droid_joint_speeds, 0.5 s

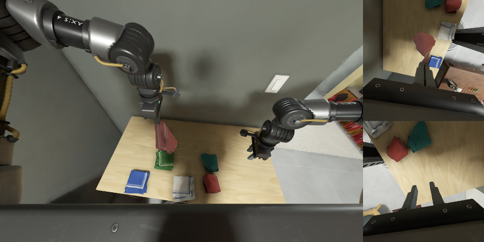R joints 94 54 -118 132 -70 -15 89, 364 -341 1057, 0 0 -100, 97 -26 0, 31. L joints 116 15 -108 118 -69 17 97, 442 100 1228, 0 0 -100, -100 8 0, 2. Torso joints 940. Base. Head 0 52. Camera 126 -3 1629, 61 0 -79, 0 -100 0

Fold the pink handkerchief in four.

[0.00, 0.00, 0.00, 0.00, 0.00, 0.00, 0.00, 0.72, 0.00, 0.00, 0.00, 0.00, 0.00, 0.00, 0.00, 1.00, 0.000, -0.024, -0.002, 0.398, 0.00, 0.00]
